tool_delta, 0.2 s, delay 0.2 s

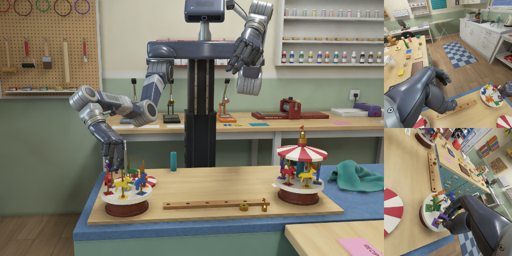R -242 338 1007, -2 99 -15, 86 -6 -50, 3, tips 15 38 124, 23 56 125, 7 55 125, -10 43 56, -22 42 51. L 116 36 1025, -50 87 -5, -10 0 99, 47, tips 15 -16 125, 24 -78 125, 7 -78 125, -10 -41 66, -21 -39 60. Base. Camera 470, 0 21 98, 100 -1 0

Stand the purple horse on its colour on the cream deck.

R500501502500501494497t502519492i499491497m499490495r500500500l501499501 L500500500500500500501t500500500i500500500m500500500r500500500l500500500 B500500500
